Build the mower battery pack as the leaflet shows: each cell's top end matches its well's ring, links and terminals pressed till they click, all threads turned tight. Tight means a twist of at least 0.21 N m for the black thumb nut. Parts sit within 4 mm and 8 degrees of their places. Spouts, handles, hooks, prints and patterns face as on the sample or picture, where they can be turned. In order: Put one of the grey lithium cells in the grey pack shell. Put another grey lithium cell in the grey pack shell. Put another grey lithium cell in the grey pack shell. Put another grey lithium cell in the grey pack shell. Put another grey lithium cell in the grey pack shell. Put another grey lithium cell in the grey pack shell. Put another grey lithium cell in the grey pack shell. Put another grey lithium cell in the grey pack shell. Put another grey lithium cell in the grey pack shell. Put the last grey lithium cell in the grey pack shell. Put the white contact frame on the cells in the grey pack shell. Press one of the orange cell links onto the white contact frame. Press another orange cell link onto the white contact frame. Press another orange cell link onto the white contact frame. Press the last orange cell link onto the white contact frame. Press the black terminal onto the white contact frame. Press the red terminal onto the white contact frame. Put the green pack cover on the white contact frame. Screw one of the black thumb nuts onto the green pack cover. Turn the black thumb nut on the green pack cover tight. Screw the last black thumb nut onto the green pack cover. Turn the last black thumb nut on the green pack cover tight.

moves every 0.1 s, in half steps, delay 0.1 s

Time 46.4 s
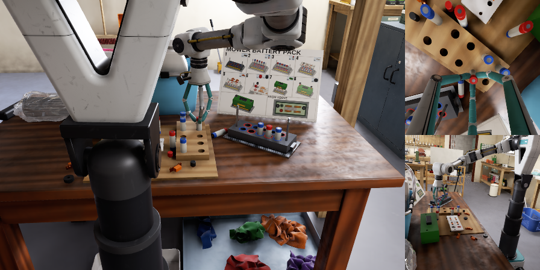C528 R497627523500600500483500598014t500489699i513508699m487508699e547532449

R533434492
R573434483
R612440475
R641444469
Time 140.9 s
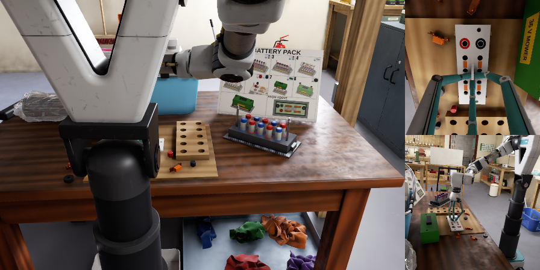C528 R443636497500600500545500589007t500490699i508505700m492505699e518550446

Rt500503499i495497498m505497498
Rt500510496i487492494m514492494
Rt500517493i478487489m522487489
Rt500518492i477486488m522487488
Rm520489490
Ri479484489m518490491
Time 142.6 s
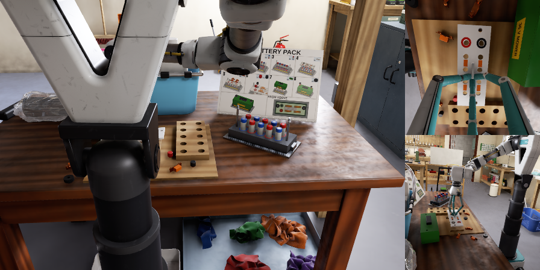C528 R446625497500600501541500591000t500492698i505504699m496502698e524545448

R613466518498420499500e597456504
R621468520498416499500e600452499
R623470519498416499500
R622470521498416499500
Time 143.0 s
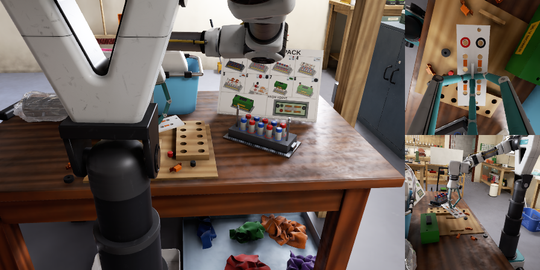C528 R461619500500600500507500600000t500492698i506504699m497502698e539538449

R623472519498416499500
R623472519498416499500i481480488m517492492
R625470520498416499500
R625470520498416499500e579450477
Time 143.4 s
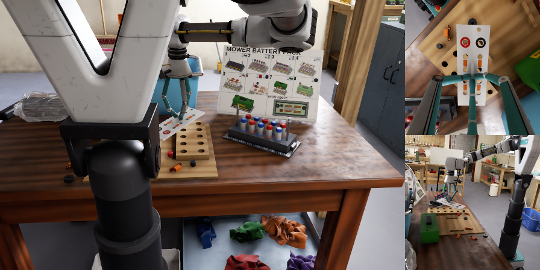C528 R483615504500600500456500590000t500492698i506504699m497502698e554531447

R624470522498416499500
R624470522498416499500
R623470519498416499500
R623470519498416499500
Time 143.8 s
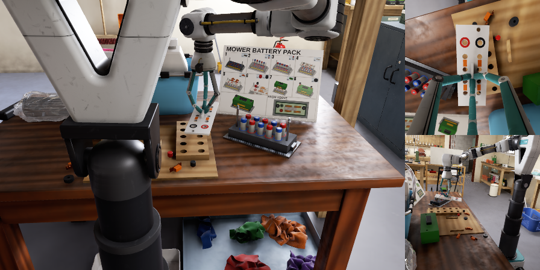C528 R504610508501600499420501560000t500492698i506503699m497502698e566524443

R625470520500416500500i481479488m516492493
R624470522500416500500
R624470522500416500500e547462472
R622470521498416499500
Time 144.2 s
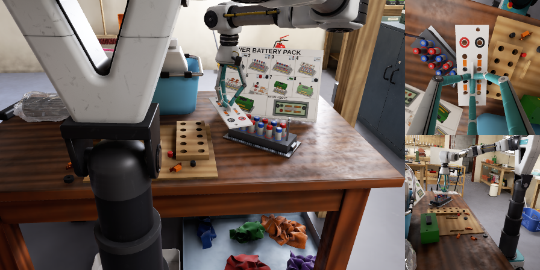C528 R524606511501600499402501518000t500492698i506503699m497502698e576518437

R619472519498416499500
R605482515498424499500t501518493i481480488m514493494
R588494512501438498500
R558514508501460498500
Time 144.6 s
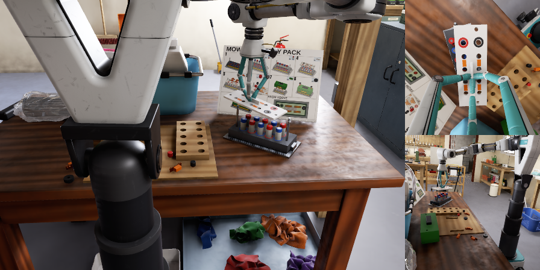C528 R544602515501600499404501472000t500492698i506503699m497502698e582513433

R532528505501478498500
R510526499
R501514498
hold
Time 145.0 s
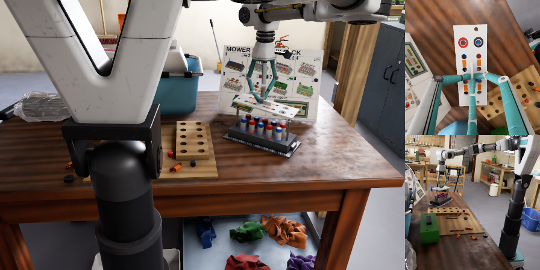C528 R552606516502600499410501456000t500492698i506503699m497502698e583514432

Rt501518493i481479488m513493494
hold
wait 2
R491502499494504494500
R486506504489508491500t501518493i481479487m512493494
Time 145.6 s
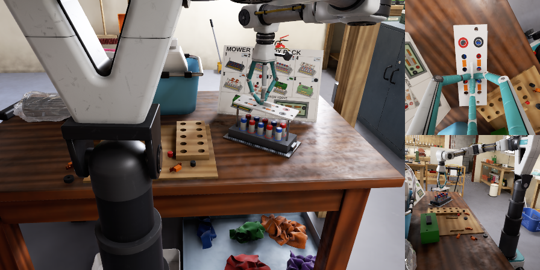C528 R552606516502600499410502455000t500492698i506503699m497502698e583514432

R486506504489508491500
R489502503492506493500
hold
Rt501517493m511494495
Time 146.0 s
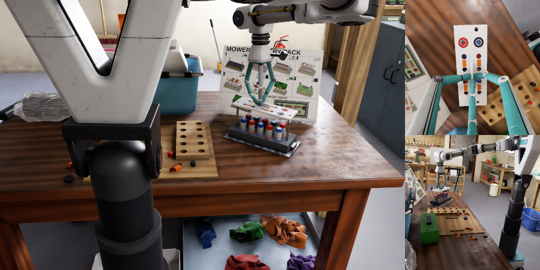C528 R550608516506600494409503459000t500492698i506503699m497501698e578515436

hold
hold
R499500497t501518493
R499502497
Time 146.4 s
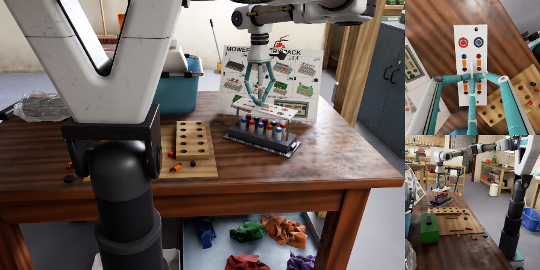C528 R550608516507600493409503459000t500491698i506503699m497501698e578515437

R499506497
R498508499
R498508499
R499508497
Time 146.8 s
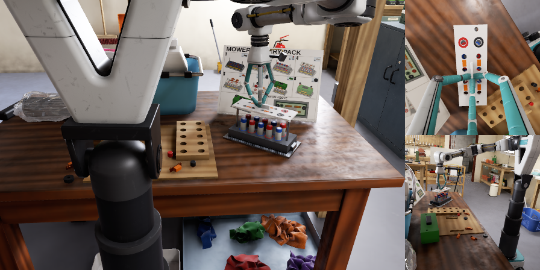C528 R550609516506600493409503459000t500491698i506503699m497501698e578516437

R499506497t501518493m510494496
hold
hold
R497496498t501518492
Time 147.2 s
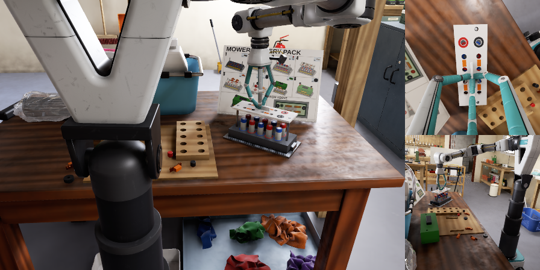C528 R551611516506600493409503459000t500491698i506503699m496501698e577516437

Rt501518492
Rt501518493
R497498498t501518493
R497506498t501518493
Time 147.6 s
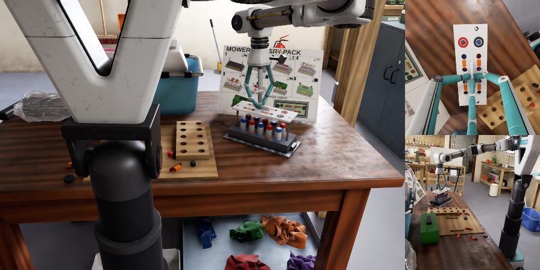C528 R551611516507600493409503459000t500491698i506503699m496501698e577516437

R498518496t501518493
R499530497t501518493m509494495
R499534497t501518493
R497534498t501518493m509494496e487512506
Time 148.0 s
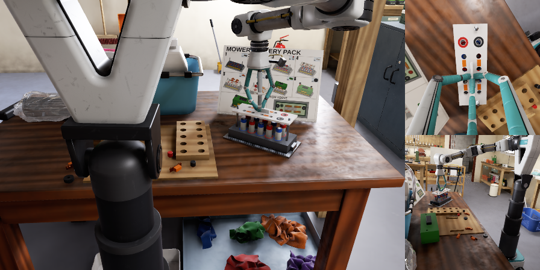C528 R551614516507600493409503459000t500491698i506503699m496501698e577518437

R497528498t501518493
R497522498t501518493
R499518497t501518493
Rt501518493
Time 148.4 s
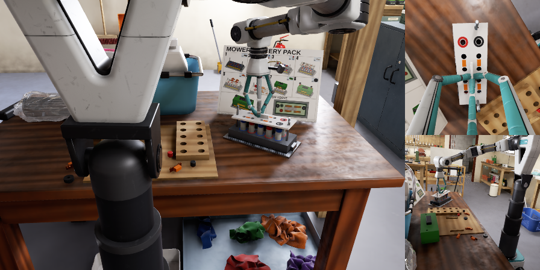C528 R550619516507600493409503459000t500491698i506503698m496501698e575519438

Rt501518493
Rt501518493
R497498498t501518493
Rt501518493
Rt501518493
Rt501518493
Rt501518493
Rt501509497i490489494m505497498
Rt500501500i500500501m500500501
Rt500499500i501500500m499500500
Rt500499500i501500500m499501500
Rt500498499i501500499m498501499
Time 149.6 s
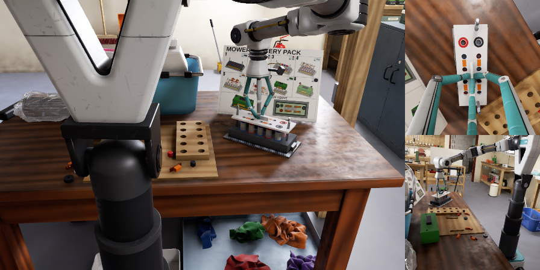C528 R550620516507600493409503459004t500489699i508504699m495502698e575520438

Rt500498500i502501500m497502500
Rt500490500i510506500m489506500
Rt500486501i513508500m486509501
Rt500490501i510506500
Rt500497501m492506502
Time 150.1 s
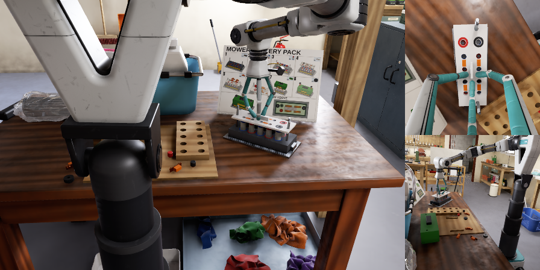C528 R550621516507600493409503459024t500479699i517509699m486507698e575520438

Rm494504502
Rm494504501
R497490498m494504502
R497476498m494504502
R489458496499502502500m494504502
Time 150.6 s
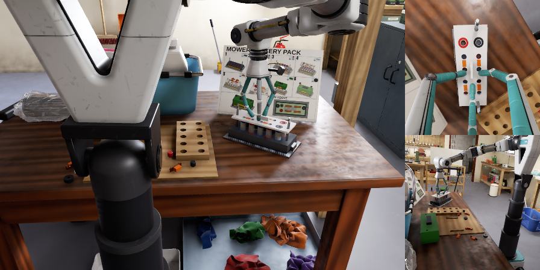C528 R551620516507600493409503459034t500476700i521512699m480511699e575520438

R474446489498508503500m500499500
R445452479495520509500m503498499
R408474467491538516500
R377500457488550521500e487514506
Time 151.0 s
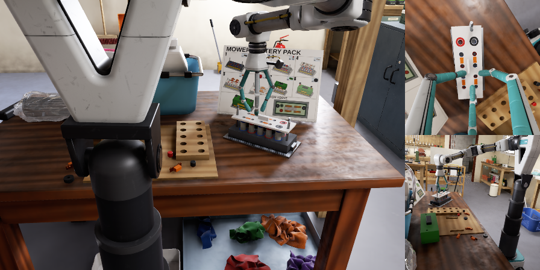C528 R547614515504600492407501463037t500476700i521512699m477513700e576518437

R359514452486558524500
R352520448485560526500
R350522447486560527500
R350524444486560527500
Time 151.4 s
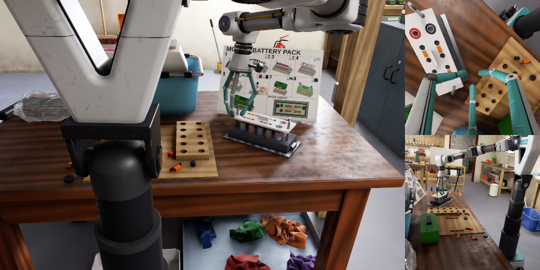C528 R525615508489598487401488492036t500476700i521512699m478513700e574520438

R349524446486560527500e493540489
R350524444486560527500e494540487
R351524445486560527500
R351524442485560526500
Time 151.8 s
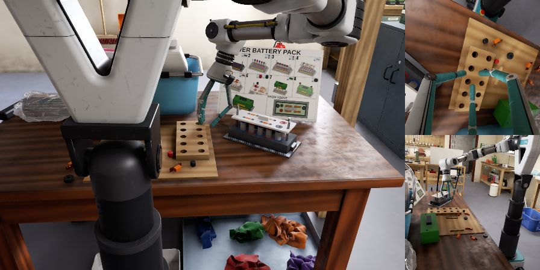C528 R500619500470595486407474525036t500476700i521512699m478513700e573527436

R350524444485560529500
R349524441485560529500
R349524441486560527500
R349524441486560527500e476570470
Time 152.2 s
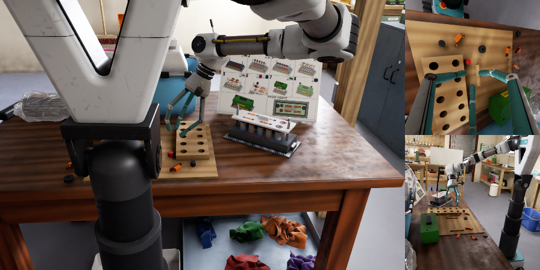C528 R475623491453588492425465556036t500476700i521512699m478513700e571536433

R349524441486560527500
R347526440486560527500
R347526437486560527500
R352524440486560527500
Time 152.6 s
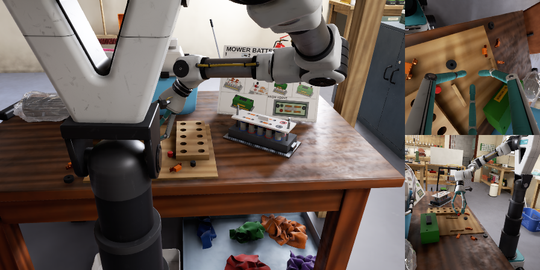C528 R453626484442581502449462577036t500476700i521512699m478513700e566548428

R365522446486558527500
R393524458490546522500
R427526471495530513500
R458524485
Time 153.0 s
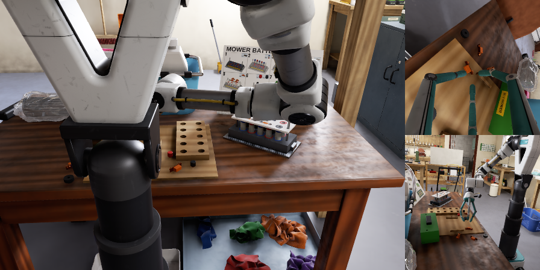C528 R428631475433572517485465592036t500476700i521512699m478513700e554567416

R479516492
hold
hold
hold
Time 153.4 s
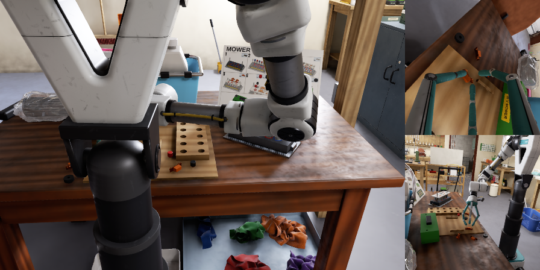C528 R422634474432571521492465593036t500476700i521512699m478513700e549572412

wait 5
R498500499
hold
hold
hold
R496510500
R493520500
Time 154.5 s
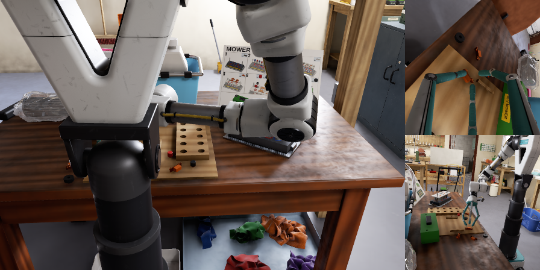C528 R422634474432571521492465593036t500476700i521512699m478513700e549572412

R488528500
R488528500
hold
R494510499
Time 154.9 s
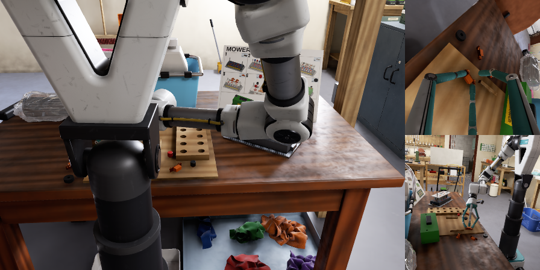C528 R421638474432571521492465593036t500476700i521512699m478513700e547573412

hold
hold
hold
Rt500509500i511507501m509494500
hold
